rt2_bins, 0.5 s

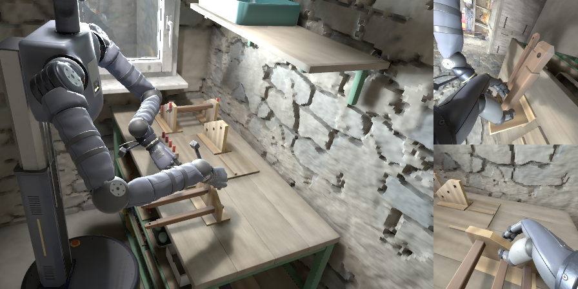R 537 -96 119, -18 52 -84, 94 33 1, 13, tips 16 32 124, 24 60 126, 6 60 125, -10 43 56, -22 42 51. L 400 -91 133, 54 21 -81, -38 93 -2, 36, tips 15 -21 125, 24 -72 126, 7 -72 125, -10 -40 66, -21 -39 59. Base. Camera 368 -1132 907, 14 85 -51, 99 -10 12

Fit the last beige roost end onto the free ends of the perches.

0 128 128 128 128 128 128 254 128 128 128 128 128 128 128 128 128 128 128 128 128 128 128 124 145 164 128 131 152 159 128 128 128 128 128 128 128 128 128 128 128 128 128 128 128 128 128 128
